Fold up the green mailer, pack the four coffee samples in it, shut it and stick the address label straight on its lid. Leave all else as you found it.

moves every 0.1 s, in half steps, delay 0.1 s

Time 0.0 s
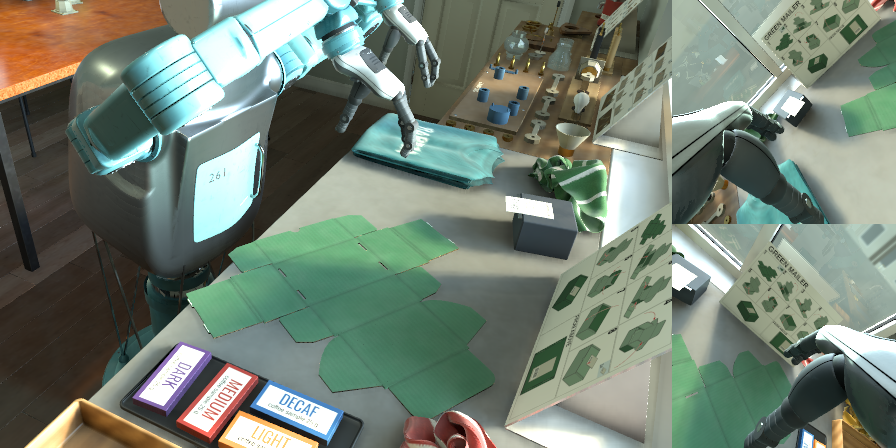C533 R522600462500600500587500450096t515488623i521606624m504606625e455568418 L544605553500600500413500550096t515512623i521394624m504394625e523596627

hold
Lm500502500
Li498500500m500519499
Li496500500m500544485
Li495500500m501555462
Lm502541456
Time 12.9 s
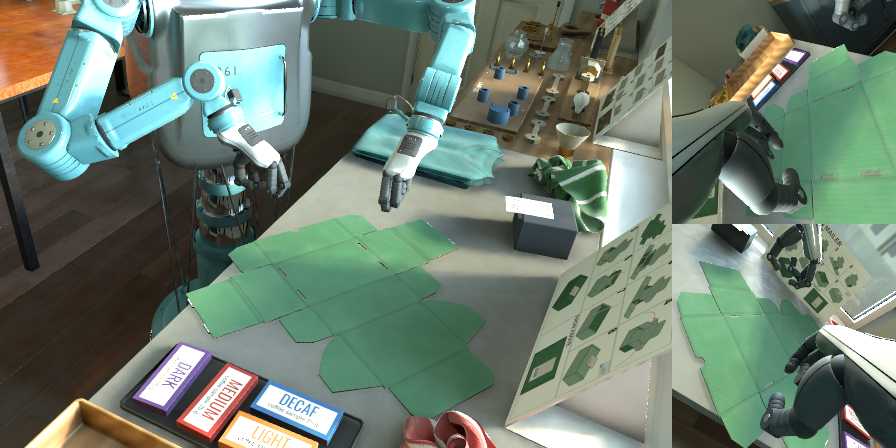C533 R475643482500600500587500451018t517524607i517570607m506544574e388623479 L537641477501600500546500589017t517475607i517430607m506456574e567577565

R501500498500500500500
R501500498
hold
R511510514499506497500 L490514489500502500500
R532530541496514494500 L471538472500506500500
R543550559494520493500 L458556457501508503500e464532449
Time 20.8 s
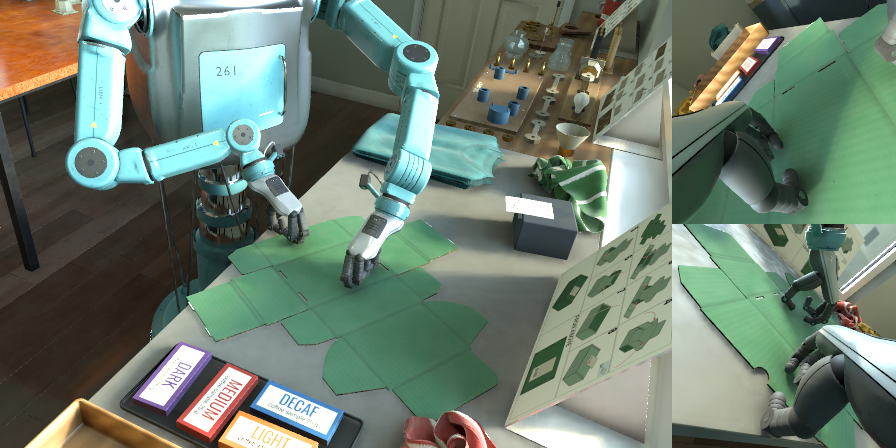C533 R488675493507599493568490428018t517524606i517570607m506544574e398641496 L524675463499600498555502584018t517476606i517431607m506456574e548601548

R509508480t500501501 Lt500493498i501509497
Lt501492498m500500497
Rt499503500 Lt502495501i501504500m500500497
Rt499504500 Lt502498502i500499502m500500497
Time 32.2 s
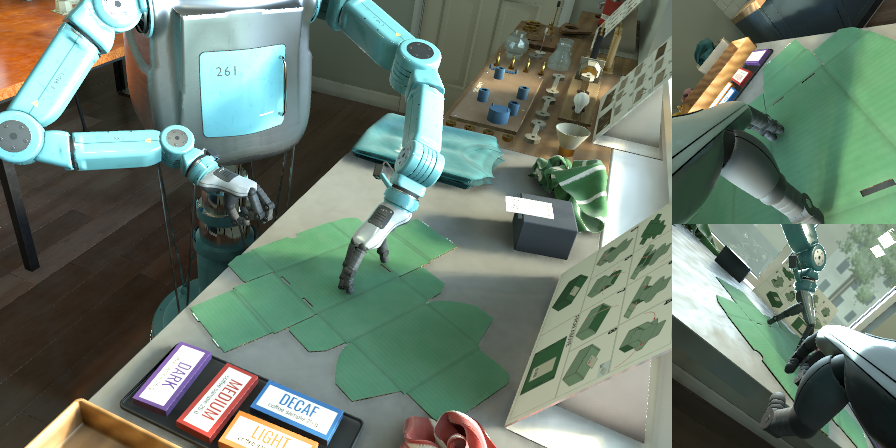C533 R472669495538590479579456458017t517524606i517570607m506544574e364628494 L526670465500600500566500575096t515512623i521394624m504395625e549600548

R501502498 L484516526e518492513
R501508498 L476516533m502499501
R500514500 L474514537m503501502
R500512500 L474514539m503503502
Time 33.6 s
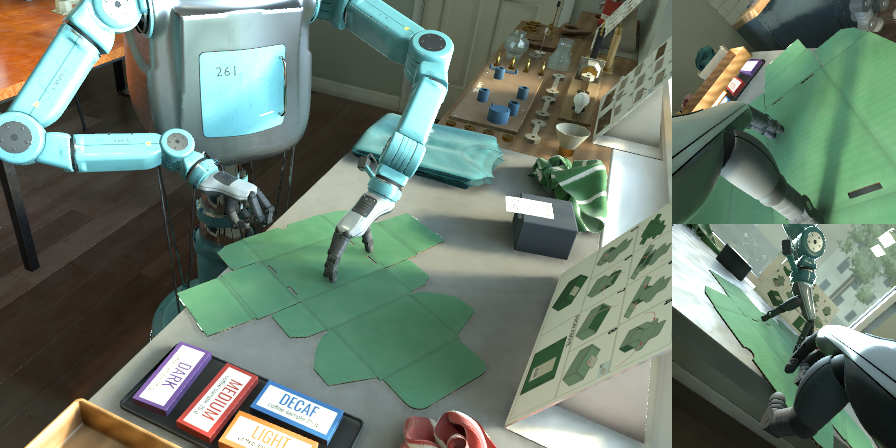C533 R472671495538590479579456458017t517524606i517570607m506544574e364629495 L520670474500600499565501576096t515513623i521394624m505392625e556597554

R500500500 Lm501511502
Lm501511502
hold
Lm501512502
hold
hold
Lm501512502
Lm500512502
Lm500513502
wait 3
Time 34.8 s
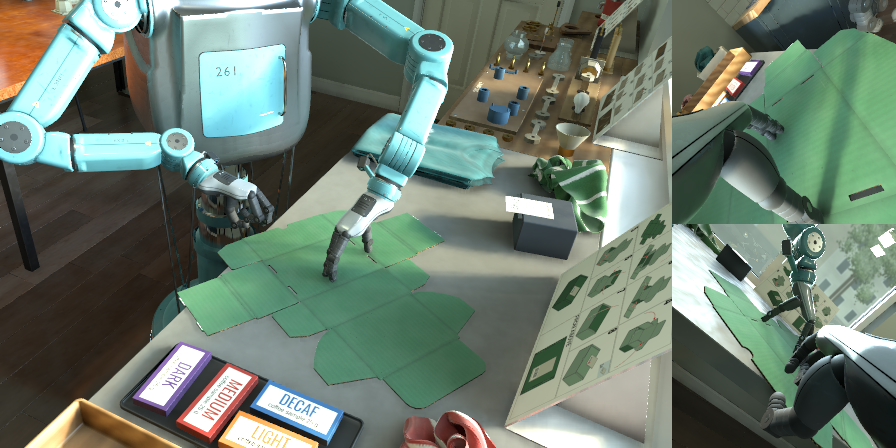C533 R472671495538590479579456458017t517524606i517570607m506544574e364629495 L519670474499600499566501575096t515512623i521394624m504394625e556597554

hold
hold
Lm501513502
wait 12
R499520488497504492500 L503518508
R496538476495506487500
R501530474495504491500 Lm500512503
R510510478 Lm500511503
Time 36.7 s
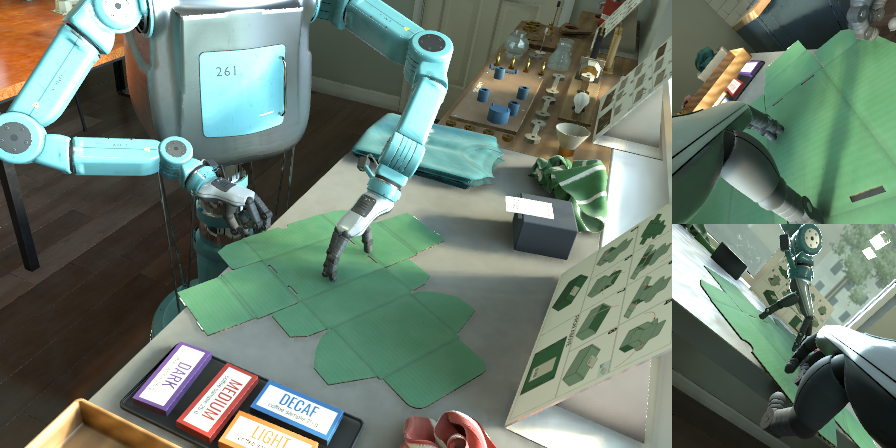C533 R471675493542587476576452457017t517524606i517570607m506544574e363630497 L519670473499600498566502575096t515512623i521394624m504394625e556597554

R516502479
R514498480 L505520509
R508492488
R504482495501500503500
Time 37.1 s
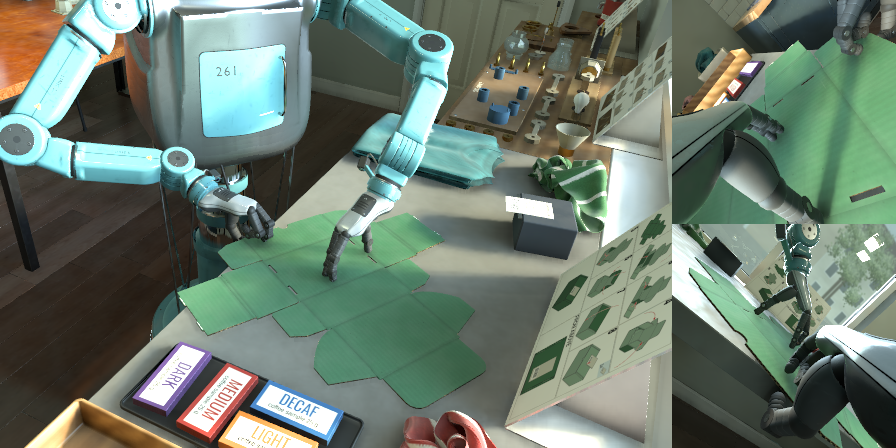C533 R474676489543587475575450457017t517524606i517570607m506544574e364631497 L519670473499600498566502575096t515512623i521394624m504394626e556597554

R504470495504500506500 Lm500510502
R506460492505500509500
R511456485505502509500e518478464
R515454481505504509500 Lm500510501
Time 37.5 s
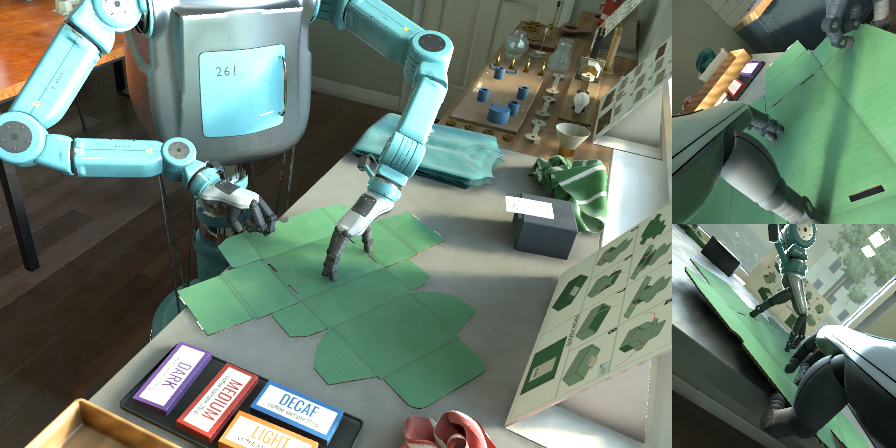C533 R474670488540589477577454456018t517524607i517570607m506544574e365629493 L519670473499600498566502575096t515512623i521394624m504394626e556597554

R518454475504506506500
R519458473503508503500 Lm500509501
R515474481501506503500t499502499
Lt501499500m501508502
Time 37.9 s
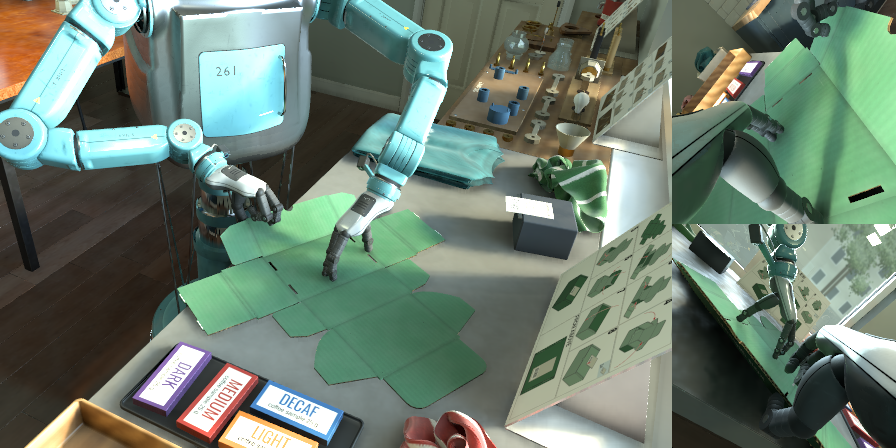C533 R477661483535591478577459451019t518523607i517570607m506544574e371625486 L519670473500600499566501575096t515513622i521394624m504395625e556597554

hold
hold
Lt501499500
Rt500503498 Lt501498500
Lt501497501m500508502
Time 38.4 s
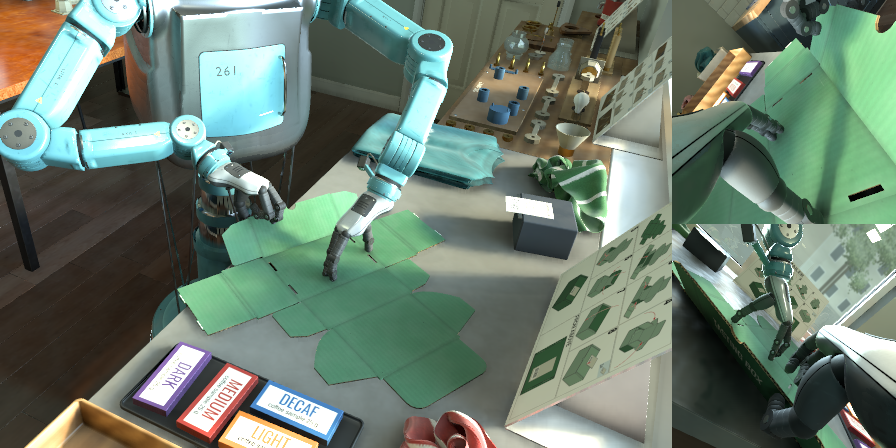C533 R478660483534591478577459451019t517523607i517570607m506544574e371625486 L519670473500600498566501575096t515512622i521394624m504394625e556597554

Lt502495501
R513490486503506503500 Lt502494502
R528480471504512506500
R537478462506514507500
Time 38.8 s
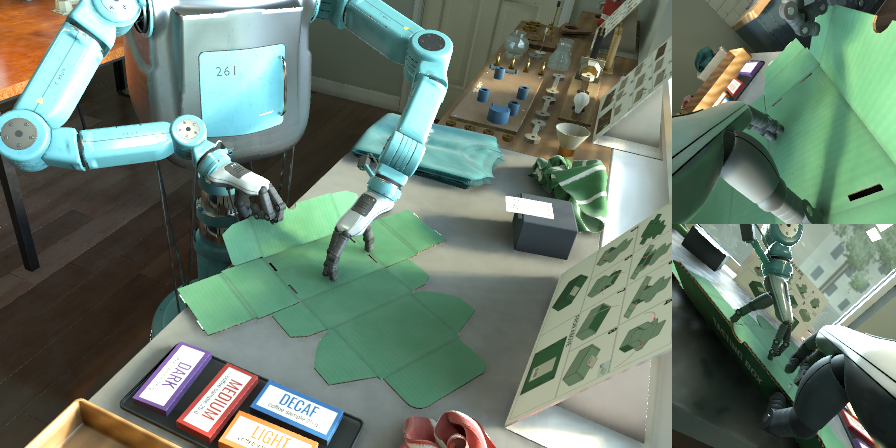C533 R479660482533592478576460449018t517524606i517570607m506544574e373626486 L519670474500600499566501575096t515512622i521394624m504394625e556597554

R537484457507514508500t500503500
R536492455507514508500e551494479
R533502456506514507500e551496484 Lt501498500
R532510459504516506500e546502490
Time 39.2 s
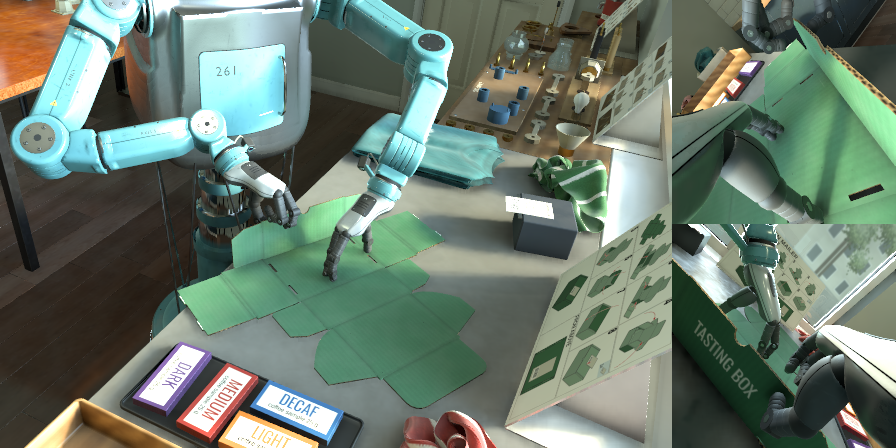C533 R485657474526594479573466440018t517524606i517570607m506544574e383626482 L519670474500600498566501575096t516509623i521394624m504394625e556597554

R527514464504514506500 Lt500499500
R523518469505512504500 Lt500499500
R521522474506510505500 Lt499501500m501508502
R516522479505508504500
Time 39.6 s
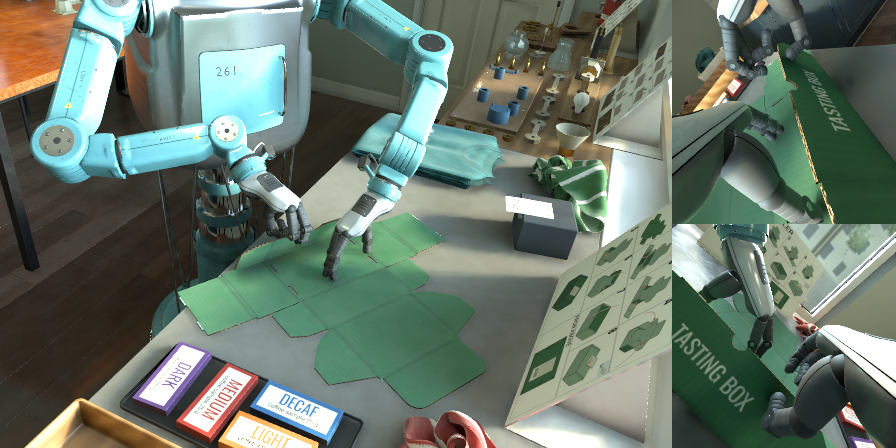C533 R491660466520596480567472431017t517525606i517570607m506544574e393626481 L519670474499600498566502575096t516508623i521394624m504394625e556597554

R511518485503506503500
R496500505 Lt500499500
R479478532498498499500t501501500
R466476550
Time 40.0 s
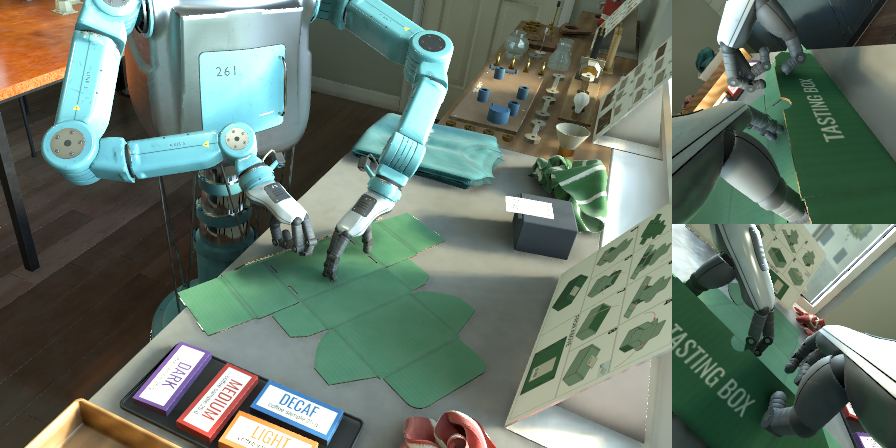C533 R492661464517597482565475428016t516526606i517570607m506544574e395627481 L519670474499600498566502575096t516509623i521394624m504394625e556597554

R459488561t501499501 Lt499499500
R457504562501498503500t500499501e468508512
R457514560503496503500e470506513 L501516507m500508501
R460492550509498509500t500499500e484498501 L500486504
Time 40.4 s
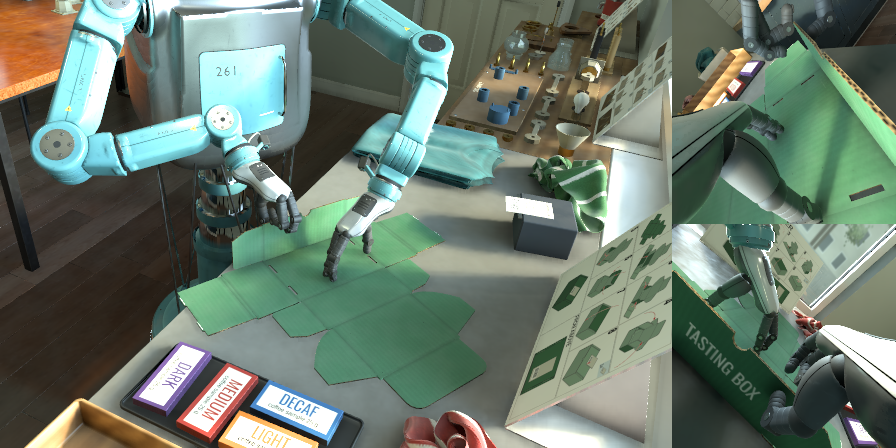C533 R483659478517597481567474430016t517526606i517570607m506544574e387629484 L519670474499600498566502575096t516508623i521394624m504394625e556597554

R465460539518500515500 L498450499t500502500
R476458524514500513500 L497446492t500504500m500501500
L497474497t500504500m500494499
Lm500493499
